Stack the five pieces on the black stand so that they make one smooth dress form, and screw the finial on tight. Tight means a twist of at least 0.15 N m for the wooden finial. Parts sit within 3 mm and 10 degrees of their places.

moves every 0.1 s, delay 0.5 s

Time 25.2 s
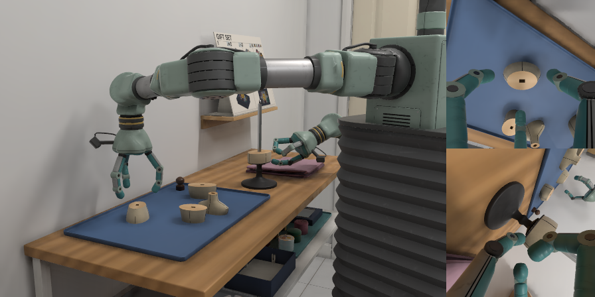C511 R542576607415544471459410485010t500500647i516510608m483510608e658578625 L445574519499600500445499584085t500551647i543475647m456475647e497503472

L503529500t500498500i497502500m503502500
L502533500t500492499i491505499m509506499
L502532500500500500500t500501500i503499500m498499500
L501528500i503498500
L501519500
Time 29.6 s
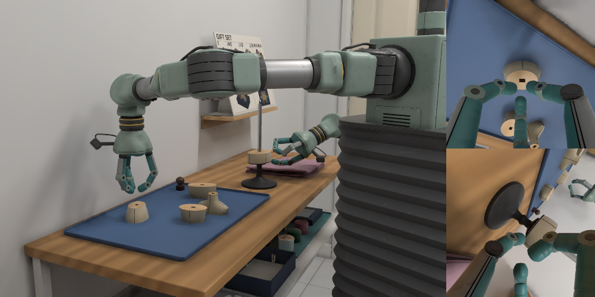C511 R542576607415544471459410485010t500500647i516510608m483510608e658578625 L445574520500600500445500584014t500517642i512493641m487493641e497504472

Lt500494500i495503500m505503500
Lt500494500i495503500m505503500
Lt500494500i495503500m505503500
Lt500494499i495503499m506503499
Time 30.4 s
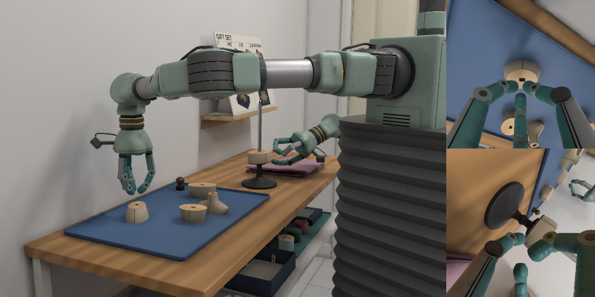C511 R542576607415544471459410485010t500500647i516510608m483510608e658578625 L445574520500600500445500584007t500511647i510495647m490494647e497503472

Lt500523500i524486500m476486500
Lt500526500i523487500m477487500
Lt500518500
Lt500511500
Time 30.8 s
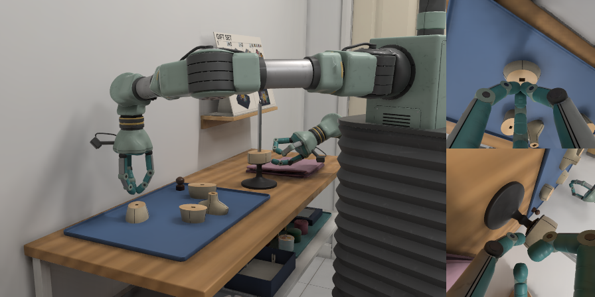C511 R542576607415544471459410485010t500500647i516510608m483510608e658578625 L445574520500600500445500584006t500511647i510495647m490494647e497503472

hold
hold
hold
hold
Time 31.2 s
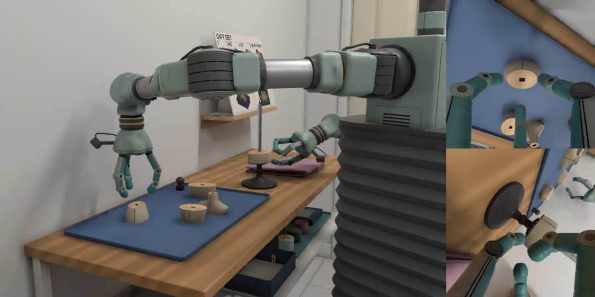C511 R542576607415544471459410485010t500500647i516510608m483510608e658578625 L445574520500600500445500584071t500543647i538478647m462478647e497503472

hold
L501508501500501500500
L501519502500502500500
L501529502
L501533502500502500500
L501532502
L502529501
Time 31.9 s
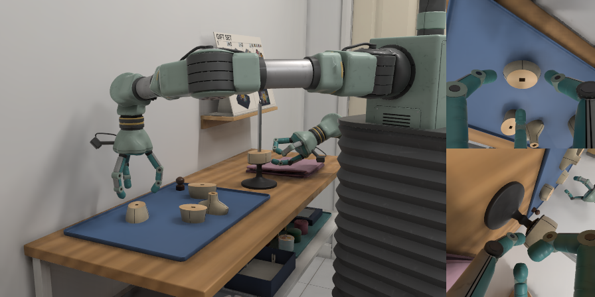C511 R542576607415544471459410485010t500500647i516510608m483510608e658578625 L445574520500600500445500584079t500547647i541477647m459476647e497503472

L502520500
hold
L502502500
hold
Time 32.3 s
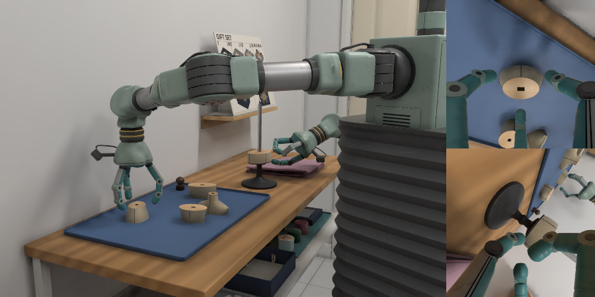C511 R542576607415544471459410485010t500500647i516510608m483510608e658578625 L445583521500600500447500585079t500547647i541477647m459476647e496506474

hold
Lt500495500i495502500m504502500
hold
Lt500495500m504503500
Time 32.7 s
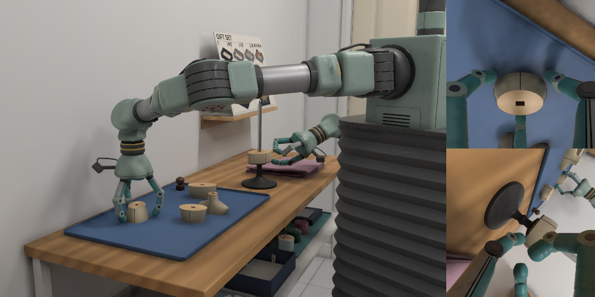C511 R542576607415544471459410485010t500500647i516510608m483510608e658578625 L445590521500600500447500585079t500547647i541477647m459476647e496509476

Lt500495500i495503500m504503500
Lt500495500m505503500
Lt500495500i495503500m505502500
Lt500494500i495503500m505502500
Lt500499500i499501500m501500500
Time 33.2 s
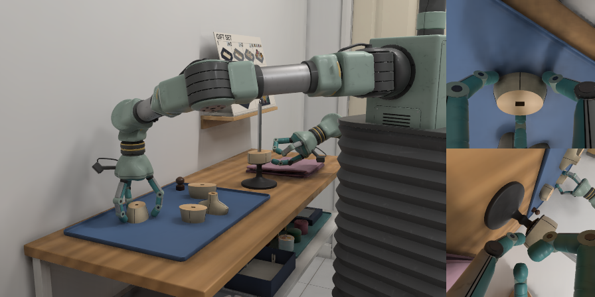C511 R542576607415544471459410485010t500500647i516510608m483510608e658578625 L445590521500600500447500585071t500543647i537478647m462478647e496509476

Lt500495498i493504498m507505498
Lt500490497i486508496m514509496
Lt500486496i482510494m519511494
Li483508495m519511494
hold
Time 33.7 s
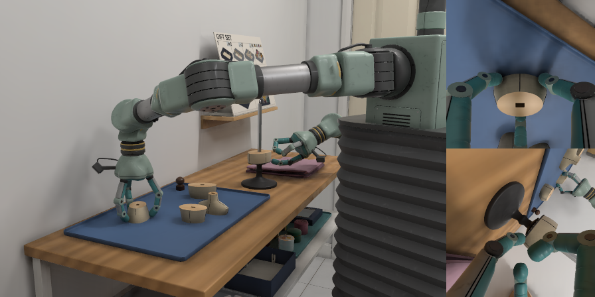C511 R542576607415544471459410485010t500500647i516510608m483510608e658578625 L445590521500600500447500585061t500537647i533481647m466480647e496509476

Li484506495
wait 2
L501497500
L501496499
L501493499
L501490499
L501485500i483505495m518511494
L502479500
L502472500
L501467499
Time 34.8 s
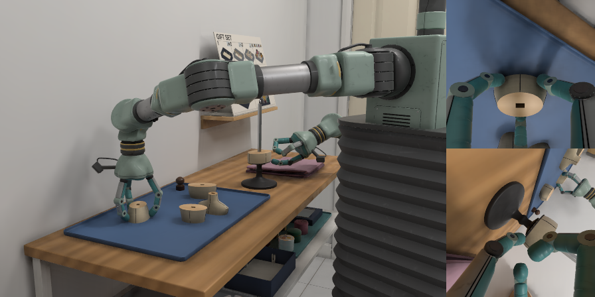C511 R542576607415544471459410485010t500500647i516510608m483510608e658578625 L445589521500600500447500585057t500535646i531483646m467481647e496509476

L501466499
L502470500
L502479500
L502488500
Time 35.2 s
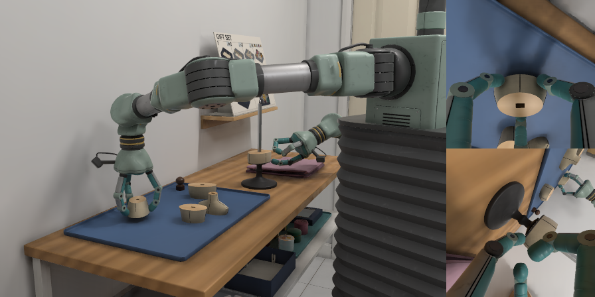C511 R542576607415544471459410485010t500500647i516510608m483510608e658578625 L445585521500600500447500585057t500535646i531482646m466481647e496508475

hold
hold
hold
R509487502499500505500 L510489508500504500500i483504495
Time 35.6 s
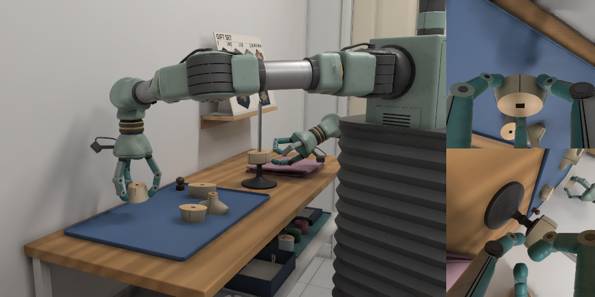C511 R542576607415544471459410485010t500500647i516510608m483510608e658578625 L445575521500600500447500585057t500535646i530482646m466481647e496504473

R516476504497500509500 L519480517500508500500
R519464506495500514500 L532467528500512500500e500487502
R516458506494500516500 L541458536500514501500e500483503
R509455504494500517500 L549452542500515500500
R504455502495500517500 L553450546500516500500
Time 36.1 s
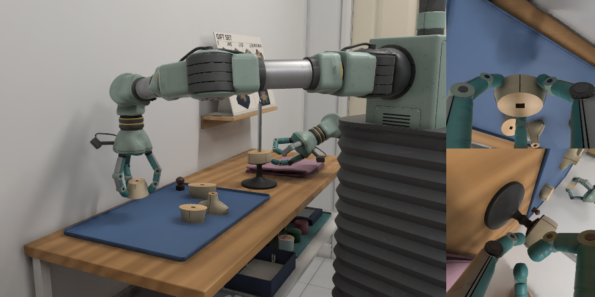C511 R542576607415544471459410485010t500500647i516510608m483510608e658578625 L445574521500600500447500585057t500535646i530482646m466481647e496504473

R501454500495500517500 L554448548500518499500
R500455498495500517500 L554446550500519500500
R501456498495500516500e492503494 L554446551500520500500
R502460499495500514500 L554446551500520500500
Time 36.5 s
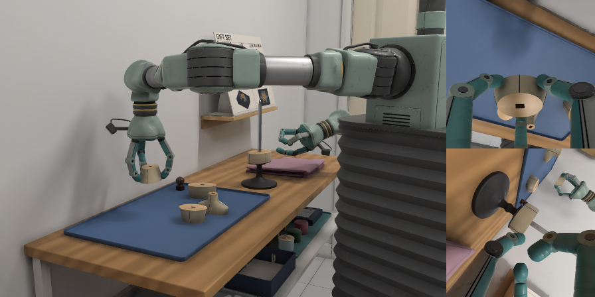C511 R547566609410530469472405490010t500500647i516510608m483510608e663578624 L454565529499600500458499591057t500535646i530481646m466481647e497501472

R502470500497500510500 L554446550499520499500t499490497i485506495m520510494
R502483500498500506500 L553446550499520499500
R501493499 L554447552500520499500
L556451554500519500500
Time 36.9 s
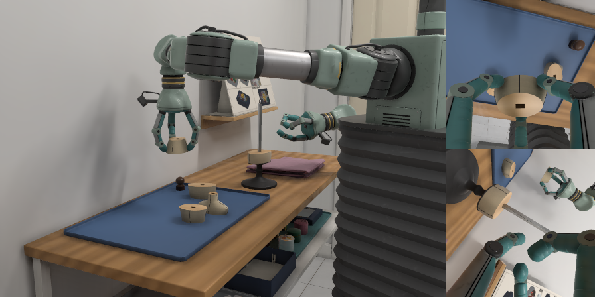C511 R546551609406512468489401495010t500500647i516510608m483510608e663580622 L470549545499600501476499597057t500535646i530481646m466481647e496494477

L559457556500519500500
L561464558500518500500
L563475559500517499500
L562485559500516499500
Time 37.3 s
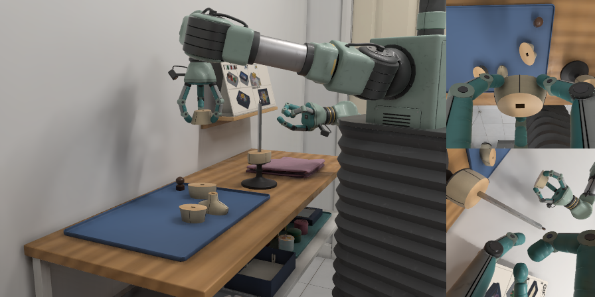C511 R547542609405501467500400499010t500500647i516510608m483510608e661581620 L489530563500600500501500600057t500535646i530482646m466481647e495482494

L558495555500514499500
L552501548501512500500
L542507537501508500500
L531510526
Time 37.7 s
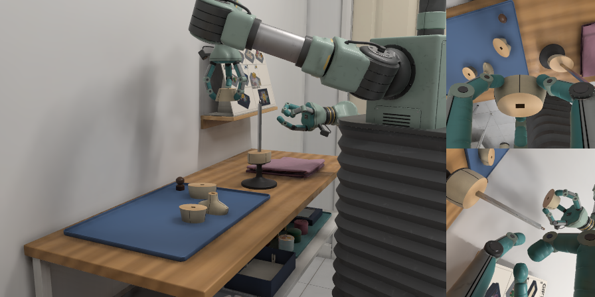C511 R547542609405500467500400499010t500500647i516510608m483510608e661581620 L504519579500600500519500598057t500535646i530482646m466481647e497474508

L518509515t499490497i485504495
L509505506
hold
hold
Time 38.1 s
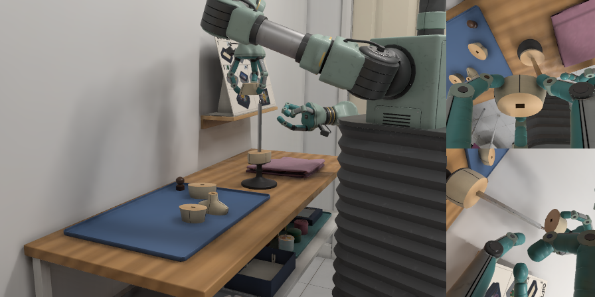C511 R547542609405500468500400499010t500500647i516510608m483510608e661581620 L522518597500600499534501594057t500535646i530482646m466481647e502470528

L501499499
hold
hold
hold
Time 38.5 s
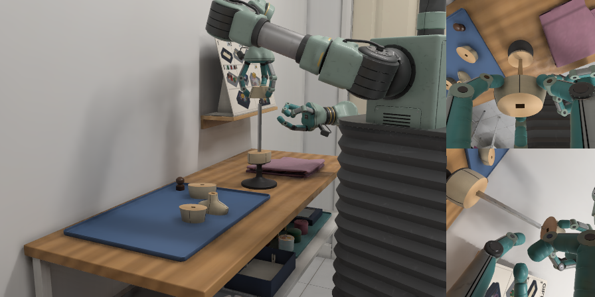C511 R547542609405500467500400499010t500500647i516510608m483510608e661581620 L528520602500600500536500593057t500535646i530482646m466481647e504472536

L500499499
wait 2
L500501499
L500503500500501499500
L500507500
L501508500
L501507500
Lt499491497i485504496m520509493
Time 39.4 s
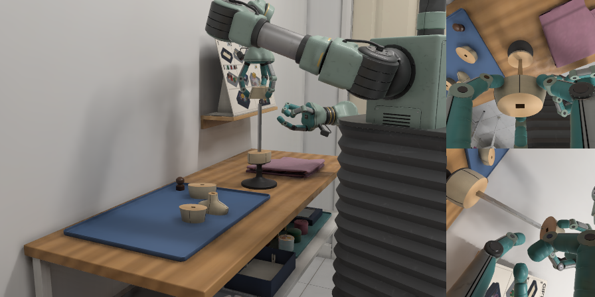C511 R547542609405500467500400499010t500500647i516510608m483510608e661581620 L528521602500600500536500593057t500535646i530482646m466481647e504472536

hold
hold
hold
R494495497 L501500499
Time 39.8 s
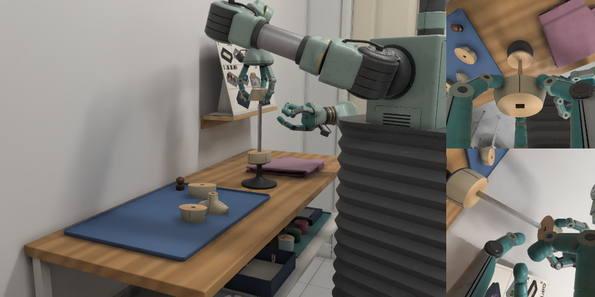C511 R547542609405500467500400499010t500500647i516510608m483510608e661581620 L528523602501600500537499593057t500535646i530482646m466481647e504473536

R488491495 L501502499
R482488493 L501506499
R480488492 L501509500
R482487493 L501511500
